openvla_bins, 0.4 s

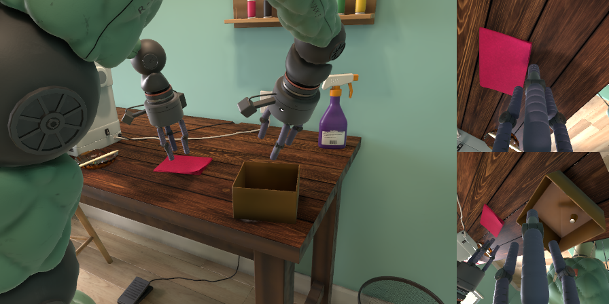R 98 -20 701, -18 64 75, 76 57 -31, 55. L -131 -5 860, 17 82 54, 44 43 -79, 35. Camera 402, -5 -92 -38

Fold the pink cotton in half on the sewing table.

62 94 147 166 86 133 167 105 127 162 111 171 168 89
